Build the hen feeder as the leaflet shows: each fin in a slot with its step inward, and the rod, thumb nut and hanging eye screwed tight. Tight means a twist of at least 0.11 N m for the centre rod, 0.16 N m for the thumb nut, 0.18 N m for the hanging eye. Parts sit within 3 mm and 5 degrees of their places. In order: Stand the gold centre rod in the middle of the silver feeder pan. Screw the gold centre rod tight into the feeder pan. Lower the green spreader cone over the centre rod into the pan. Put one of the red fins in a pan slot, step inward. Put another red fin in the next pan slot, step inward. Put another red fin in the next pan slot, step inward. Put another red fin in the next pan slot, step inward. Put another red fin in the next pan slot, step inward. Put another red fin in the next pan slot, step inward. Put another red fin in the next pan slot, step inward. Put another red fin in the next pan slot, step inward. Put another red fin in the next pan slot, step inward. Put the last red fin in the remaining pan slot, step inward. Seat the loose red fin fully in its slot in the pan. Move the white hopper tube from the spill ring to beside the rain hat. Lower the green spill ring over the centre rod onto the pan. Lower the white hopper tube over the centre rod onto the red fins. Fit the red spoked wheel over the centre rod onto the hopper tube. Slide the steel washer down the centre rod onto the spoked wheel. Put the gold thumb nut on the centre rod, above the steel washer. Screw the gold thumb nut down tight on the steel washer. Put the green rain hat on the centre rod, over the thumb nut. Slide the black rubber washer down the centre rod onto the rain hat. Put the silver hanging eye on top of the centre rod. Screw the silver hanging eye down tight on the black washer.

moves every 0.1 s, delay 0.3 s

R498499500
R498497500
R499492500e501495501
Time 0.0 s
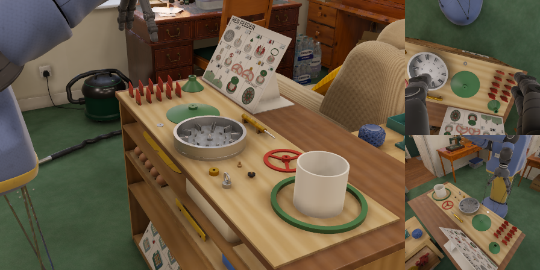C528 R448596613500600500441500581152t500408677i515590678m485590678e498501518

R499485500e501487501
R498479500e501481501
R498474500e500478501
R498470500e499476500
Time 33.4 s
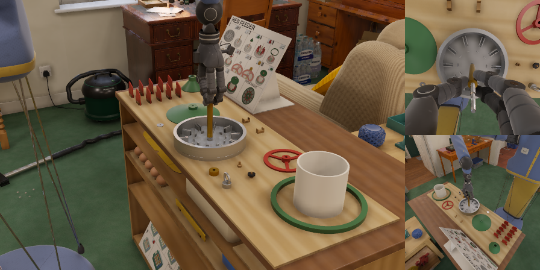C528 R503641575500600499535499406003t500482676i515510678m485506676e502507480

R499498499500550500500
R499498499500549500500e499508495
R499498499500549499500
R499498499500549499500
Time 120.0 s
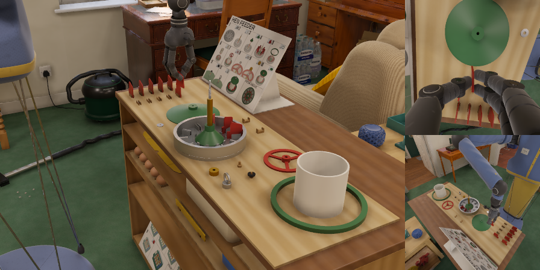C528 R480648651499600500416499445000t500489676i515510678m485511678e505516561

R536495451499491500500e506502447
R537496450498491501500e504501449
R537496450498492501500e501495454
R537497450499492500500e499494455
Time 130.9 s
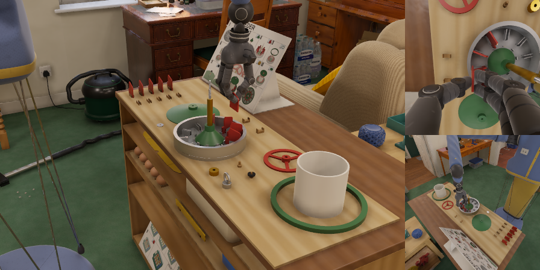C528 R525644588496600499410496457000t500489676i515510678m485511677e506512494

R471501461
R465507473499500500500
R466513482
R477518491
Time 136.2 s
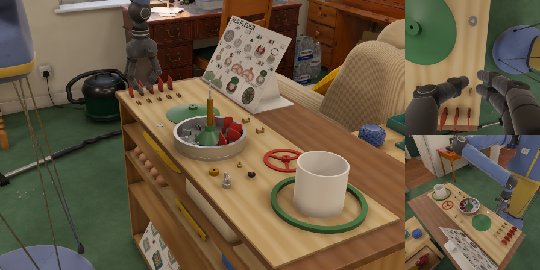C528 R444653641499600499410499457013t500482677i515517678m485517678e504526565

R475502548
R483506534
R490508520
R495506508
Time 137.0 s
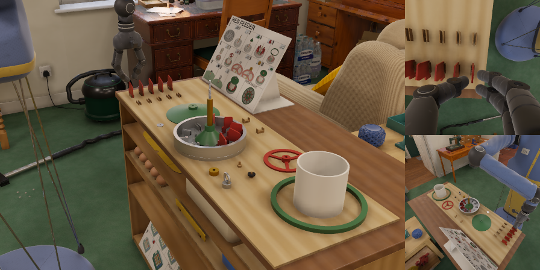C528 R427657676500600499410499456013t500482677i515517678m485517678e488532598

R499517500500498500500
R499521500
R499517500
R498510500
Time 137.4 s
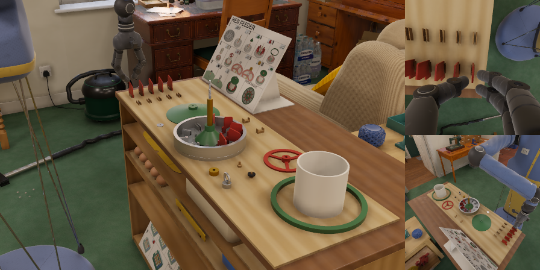C528 R427658676500600500410500456013t500482677i515517678m485517678e488533598

hold
hold
hold
Rt500505500i500495500m500496500
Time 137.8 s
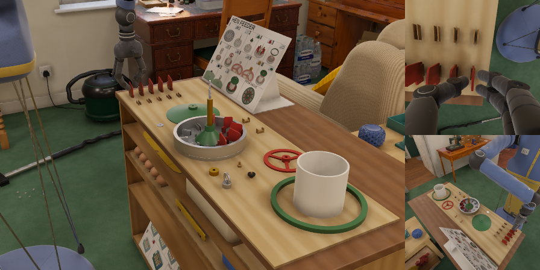C528 R427666676499600499411499455013t500482677i515517678m485517678e488538599

hold
Rt500505500i500494500m500496500
Rt500505500i500494500m500496500
Rt500505500i500494500m500496500
Rt500499500i500499499m500496500
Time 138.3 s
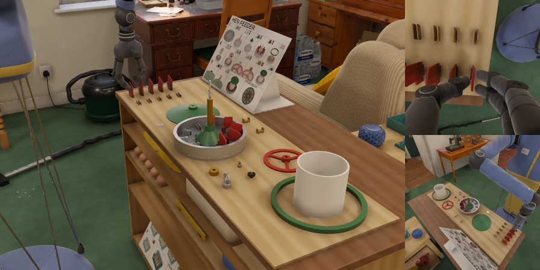C528 R427666676500600500411500455007t500485677i515514678m485514678e488538599

Rt500503498i500496498m500499499
Rt500508496i500493497m500496498
Rt500513494i500491496m500494497
R499498501i500490496m500493497
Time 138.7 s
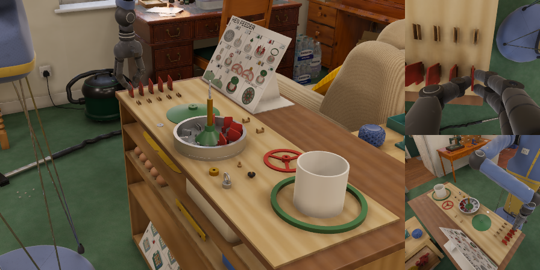C528 R427665676500600500411500455001t500487677i515511679m485511678e488538599

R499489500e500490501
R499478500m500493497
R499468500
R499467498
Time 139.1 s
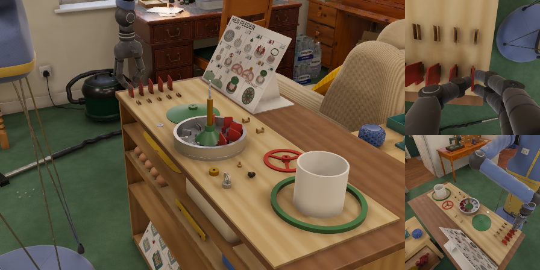C528 R427666676500600500411499455000t500489676i515510678m485511678e488538599

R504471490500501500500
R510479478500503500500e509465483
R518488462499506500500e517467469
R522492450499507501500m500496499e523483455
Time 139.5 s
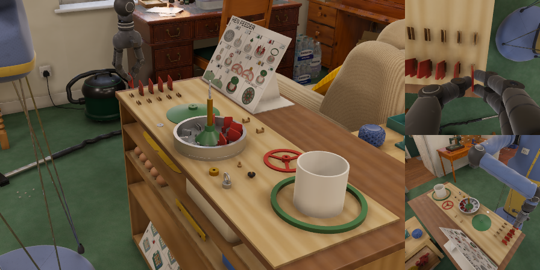C528 R427654676500600500411500455000t500489676i515510678m485511677e489529598

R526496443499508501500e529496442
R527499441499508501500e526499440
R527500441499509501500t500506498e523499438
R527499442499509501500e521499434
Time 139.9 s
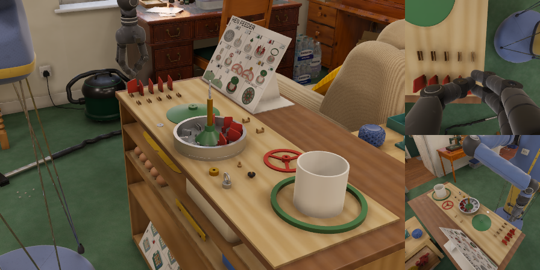C528 R434648662500600500408500461000t500494674i515506677m485507676e495519585

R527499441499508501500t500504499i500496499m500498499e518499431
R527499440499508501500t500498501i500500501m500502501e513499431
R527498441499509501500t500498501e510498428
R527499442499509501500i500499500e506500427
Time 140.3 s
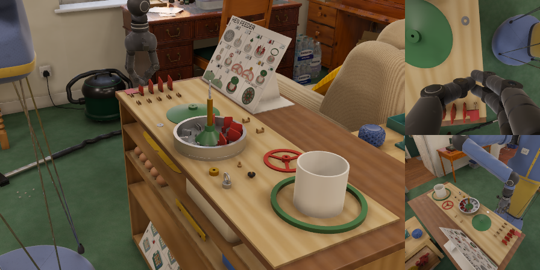C528 R446648637498600500404499473000t500495674i515506677m485507676e505517559

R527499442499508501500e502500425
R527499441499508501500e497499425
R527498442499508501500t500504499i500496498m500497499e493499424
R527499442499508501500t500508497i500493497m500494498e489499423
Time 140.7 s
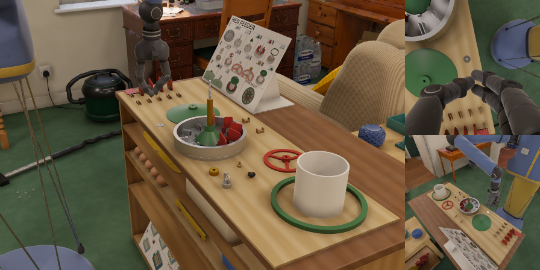C528 R457648611497600500401497485000t500493675i515506678m485508677e510517528

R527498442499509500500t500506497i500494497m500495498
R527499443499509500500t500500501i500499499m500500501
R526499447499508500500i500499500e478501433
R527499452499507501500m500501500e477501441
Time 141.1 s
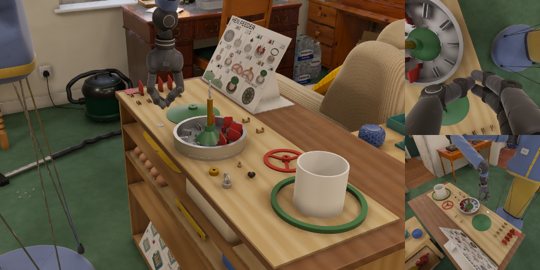C528 R469648586495600501400495497000t500494675i515506677m485507677e507516495

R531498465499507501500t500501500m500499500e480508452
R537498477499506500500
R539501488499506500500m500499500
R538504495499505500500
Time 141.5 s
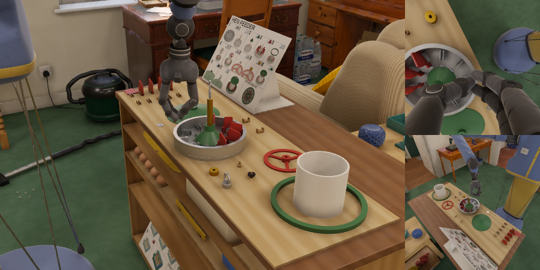C528 R481648563494600501401494509000t500494676i515506678m485508678e498516466

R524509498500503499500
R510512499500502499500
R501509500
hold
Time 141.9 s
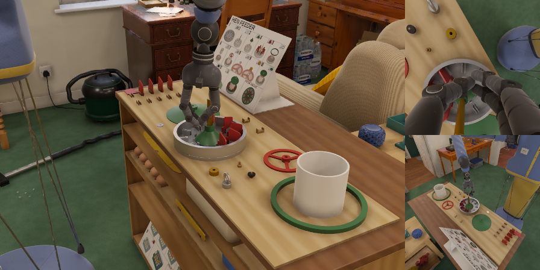C528 R497649555492600501402492518000t500494676i515506678m485508678e494519458

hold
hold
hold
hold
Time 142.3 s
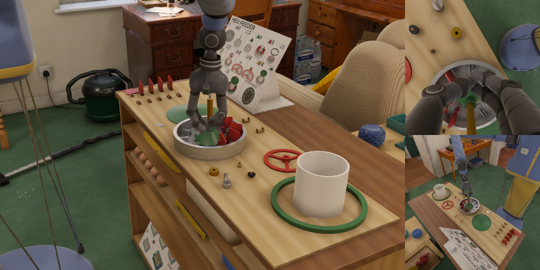C528 R500653555493600501402493520000t500494676i515506678m485508678e494521458

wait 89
R498497500
R498489500t500497500i500502500m500503500
R495482501500499500500t500485501i500513501m500513501e498490498
R485481503500498500500t500479501i500518500m500521501
R473486505500496499500t500476500i500523500m500523500
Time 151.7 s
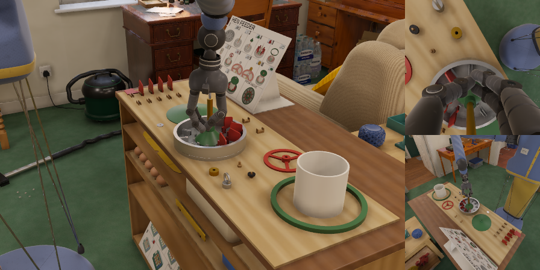C528 R499652555493600501402493519000t500494676i515506678m485508678e494521458

R462494509499495499500t500483500i500518500
R456499515499494500500
R461502525500494500500m500503500e513502529
R469502535500494500500
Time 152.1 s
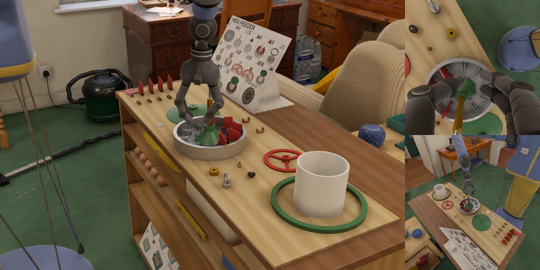C528 R494646556494600501402494516028t500474677i515523678m485526679e494517458

R473502546500493500500
R472502554500492500500e521503563
R471502557500491499500e519503569
R472502558500491499500e515505570
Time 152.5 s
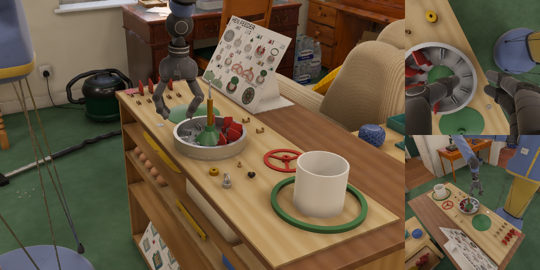C528 R477647569495600500400495506047t500464677i515534678m485534678e500517471

R472502558501492500500e510506569
R472502558501492500500e507504567
R472502558501492499500e503507568
R472503558501491499500e498508570
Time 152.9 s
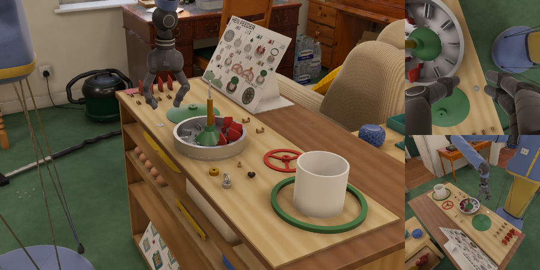C528 R466649592496600498400496494047t500464677i515534678m485534678e508518501

R471503558501491499500e495508567
R472502559501492499500e492506565
R472503558501492499500e489506563
R472502558501492499500e486506561
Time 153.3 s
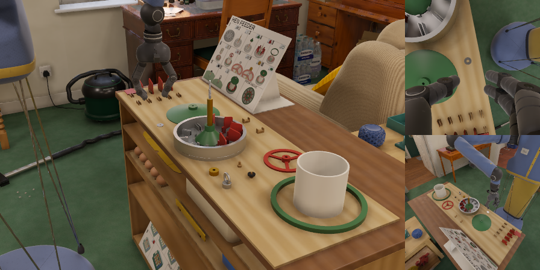C528 R456650617497600498402497482047t500464677i515534678m485534678e510520532

R472502557501492499500e483507559
R472503557501491499500e480506558
R472503558501491499500
R473503558501492499500
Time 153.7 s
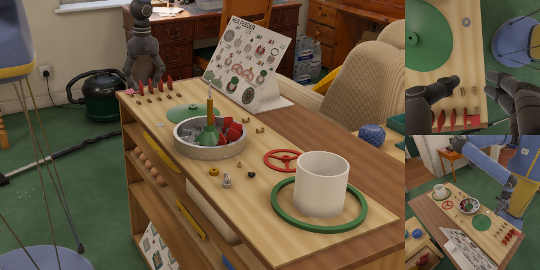C528 R444652642498600499405498470047t500464677i515534678m485534678e505522561

R473502557501492499500
R474503553501492499500e472506548
R478504546501493499500e476503540
R483507536501495499500
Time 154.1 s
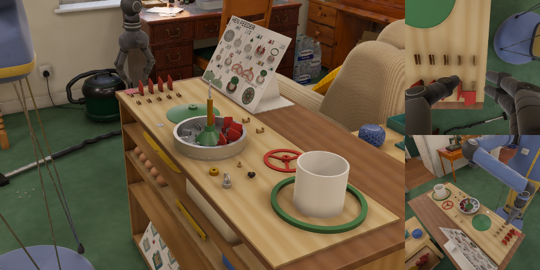C528 R434653666499600499409499459047t500464677i515534678m485534678e495525587

R487517526501497500500
R490526519501497500500
R494528512
R496524506
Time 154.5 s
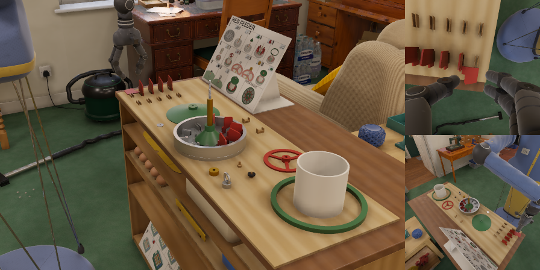C528 R425656685500600498413499450047t500464677i515534678m485534678e484527605

R498513502
R499503500
hold
hold
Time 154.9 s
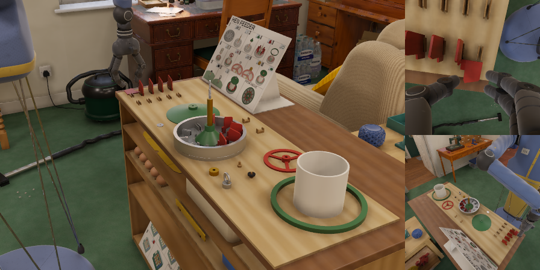C528 R423668689500600499414499448047t500464677i515534678m485534678e479535611

hold
hold
R500500500
R500500499
hold
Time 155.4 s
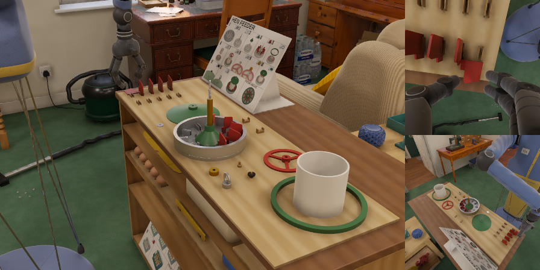C528 R423668689500600499414500448047t500464677i515534678m485534678e479536611

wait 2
Rt500497501i500503501m500503501
Rt500485504i500516504m500516504
Rt500464505i500533504m500530504
Rt500453500i500547499m500546500
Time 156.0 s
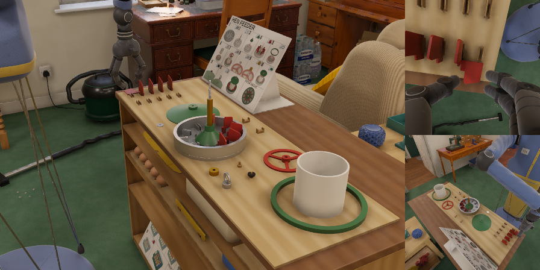C528 R424668689500600499414500449047t500464677i515534678m485534678e479536611

Rt500463497m500541496
Rt500480495i500523495
Rt500489496i500511497
hold
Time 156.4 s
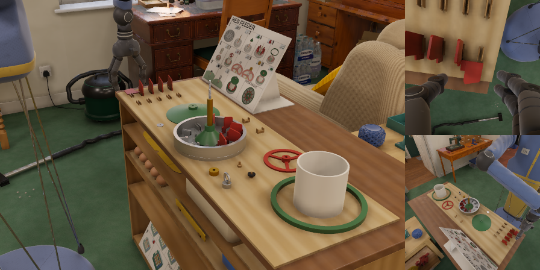C528 R424668689500600499414500449112t500430682i515566683m485564683e479536611

hold
Rt500509500i500491500m500492500
Rt500513500i500488500m500489500
Rt500512500i500489500m500489500
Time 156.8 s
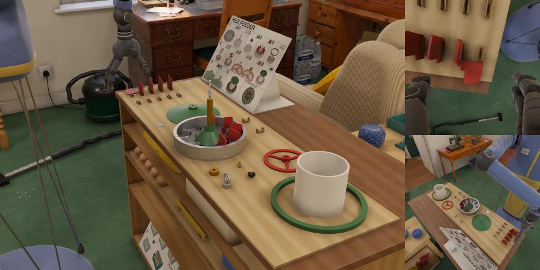C528 R424668689500600499414500449152t500408677i515590678m485590678e479536611

Rt500509499i500490499m500490499
Rt500507500i500489500m500490500
Rt500506500i500489500m500490500
Rt500506500i500488500m500489500
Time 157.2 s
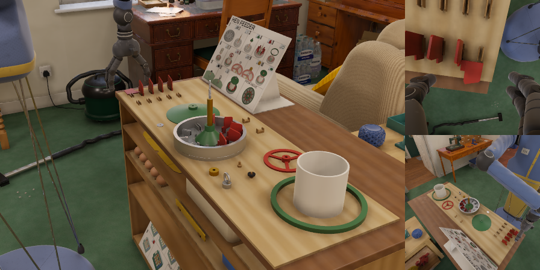C528 R424668689500600499414500449137t500419677i515578678m485579679e479536611

Rt500507500i500489500m500489500
Rt500508500i500489500m500489500
Rt500508500i500488500m500489500
Rt500508500i500488500m500489500
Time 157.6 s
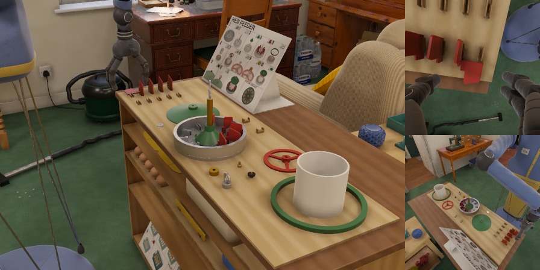C528 R424668689500600499414500449116t500428677i515565678m485566679e479536611

Rt500509500i500488494m500489497
Rt500509499i500488488m500488491
Rt500509500i500488483m500488486
Rt500509499i500496492m500490485
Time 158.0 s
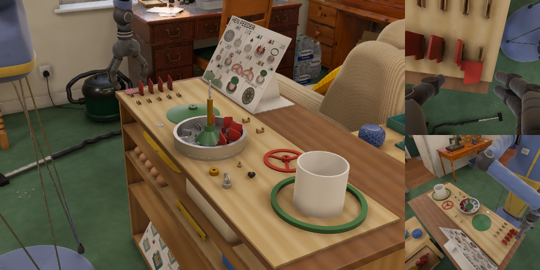C528 R424668689500600499414500449092t500437677i515551678m485553678e479536611

Rt500512492i500497494m500496493
Rt500512487m500498495
Rt500512484m500499498
Rt500507496i500498498m500498498
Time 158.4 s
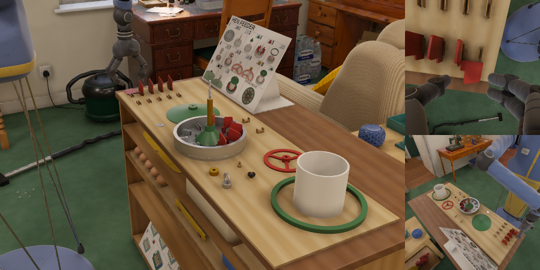C528 R424668689500600499414500449065t500448676i515535663m485536665e479536611

Rt500499501i500500499m500500499
Rt500500498m500501500
Rt500501499i500499500m500499500
R499505500501500500500t500504499i500496499m500496499
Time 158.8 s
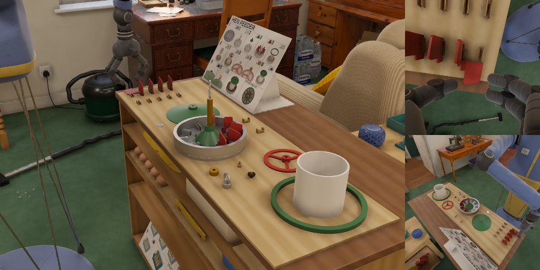C528 R424668689500600499414500449048t500464662i515534660m485534660e479536611

R498517500501499500500t500501497i500500501m500500501
R498525500i500501501m500501501
R499525501e496516503
R499517500i500501500m500501500e498510501
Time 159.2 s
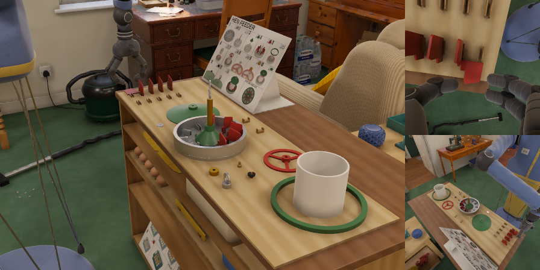C528 R424669689500600500414500449046t500464662i515533660m485533660e480536610

R499508499
Ri500501500
hold
hold
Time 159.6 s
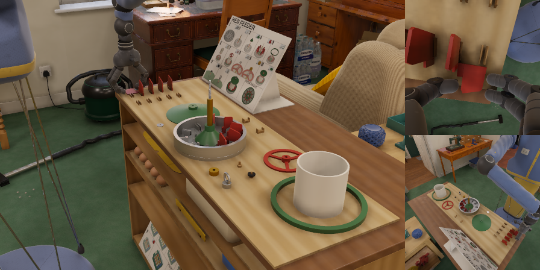C528 R423679689500600500415500448046t500465658i515533660m485533660e478543611

Rt500504501i500496501m500496501
hold
Rt500503500m500495500
R500500501t500506500i500495500m500495500
Ri500495500m500495500
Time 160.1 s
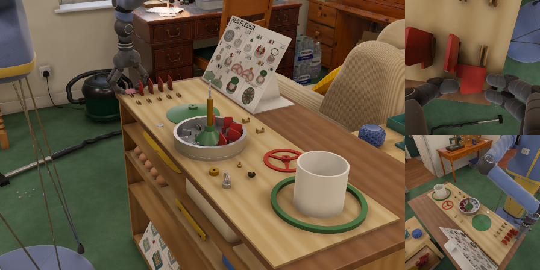C528 R423679689500600500415500448045t500465658i515533659m485533660e478543611

Rm500495500
R499499500t500498500i500500501m500495500
Rm500495500
Rt500500499i500499500m500499500
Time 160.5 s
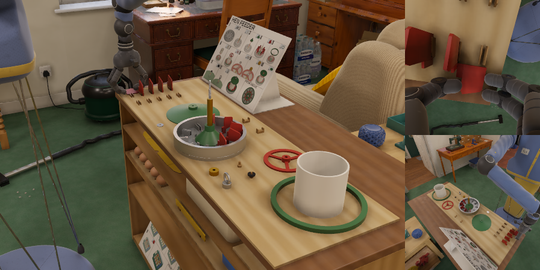C528 R423679689500600500415500448035t500471659i515529660m485527660e478543611

Rt500504498i500498499m500500499
Ri500497499m500500499
Rt500505499i500496499m500498499
Rt500504499m500497499
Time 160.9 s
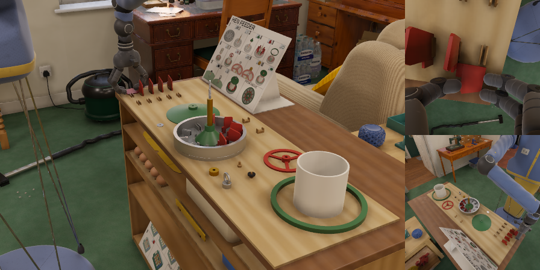C528 R423679689500600500415500448034t500469659i515528660m485524660e478543611

hold
hold
R499495500
R499492500
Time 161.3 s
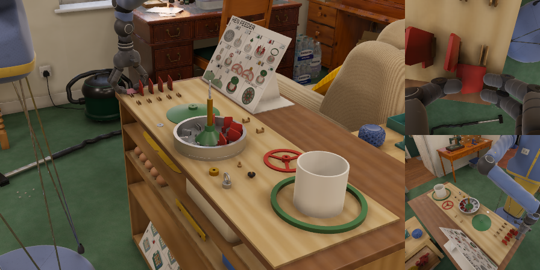C528 R423679689500600500415500448033t500471659i515527660m485525660e478543611

R498489500
R497489500
R497489500
R497491500
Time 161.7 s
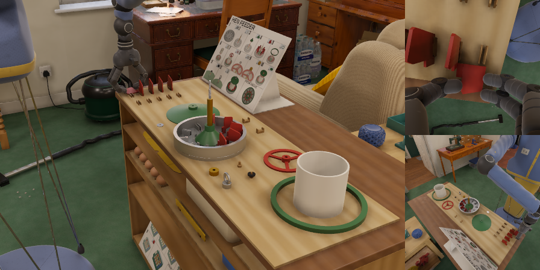C528 R423677689500600500415500448033t500471659i515527660m485525660e478542611

R498494500m500496498
hold
hold
hold
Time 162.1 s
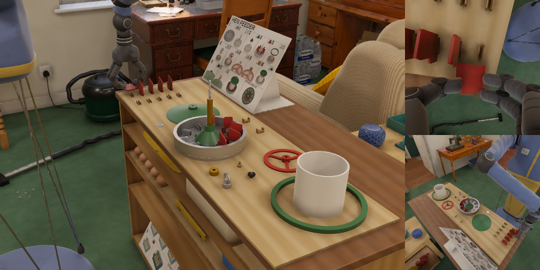C528 R422673689500600500415500448032t500471659i515527660m485525660e479539611

R499489500
R499478500
R500472498500499500500
R501474494500498500500
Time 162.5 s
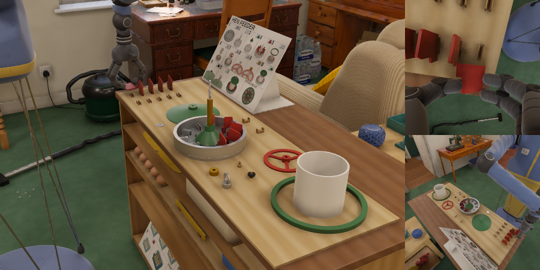C528 R422673689500600500415500448032t500471659i515526660m485525660e479539611

R507478482500493500500
R514484469500487500500
R521491455499481500500e524480466
R524494447499477500500e526478460
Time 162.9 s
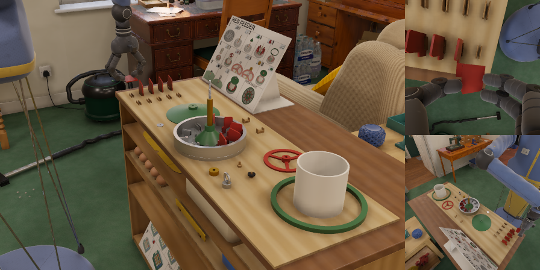C528 R423663688500600501415500447032t500471659i515526660m485525660e481533609

R525496443499475500500
R526497442499475499500
R525499442499475500500
R525498443499475500500e523484447
